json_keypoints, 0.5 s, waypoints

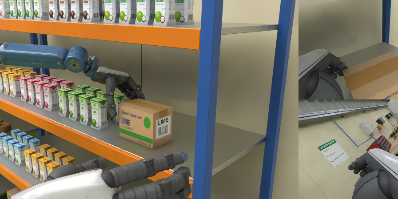R 721 -72 255, 60 80 -5, 78 -57 27, 136, tips 21 -15 175, 30 148 177, 6 149 178, -18 150 173, -40 147 146. L 689 728 119, 38 -23 -90, -75 -65 -15, 130, tips 21 9 176, 30 -143 178, 6 -142 178, -18 -143 173, -40 -142 148. Camera 724 -554 496, 4 96 -26, 100 -4 1
{"right": {"points": [649.0, -167.8, 261.2, 660.3, -27.8, 233.6, 781.8, -116.5, 275.9], "thumb": [21.2, -15.5, 175.3], "index": [29.9, 148.4, 177.0], "middle": [5.6, 149.1, 178.0], "ring": [-17.8, 149.7, 172.7], "little": [-39.9, 147.0, 145.9]}, "left": {"points": [643.4, 755.4, 226.7, 633.1, 679.6, 107.9, 744.9, 776.2, 130.5], "thumb": [21.0, 8.6, 176.5], "index": [29.9, -142.5, 178.1], "middle": [5.7, -141.9, 177.9], "ring": [-17.8, -142.7, 172.7], "little": [-39.5, -142.2, 148.5]}}

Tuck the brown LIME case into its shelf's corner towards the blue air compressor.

{"right": {"points": [649.3, -168.2, 260.8, 660.7, -28.1, 233.4, 782.1, -116.9, 275.6]}, "left": {"points": [712.8, 693.9, 228.6, 702.5, 618.3, 109.8, 814.0, 714.4, 132.3], "thumb": [21.2, 9.5, 176.5], "index": [29.9, -141.7, 178.3], "middle": [5.8, -142.1, 177.9], "ring": [-17.7, -142.3, 172.6], "little": [-39.4, -142.4, 148.9]}}
